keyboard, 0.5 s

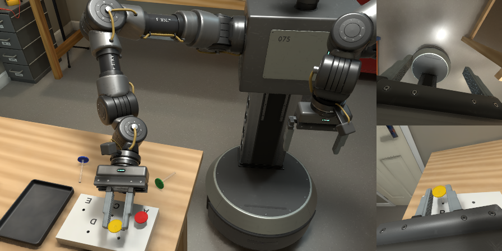R -152 579 361, -4 32 -95, -100 0 4, 29. L 304 546 551, 0 100 0, -100 0 9, 110. Camera 654, 0 65 76, 100 0 0

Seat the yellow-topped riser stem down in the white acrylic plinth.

R> f8 x29
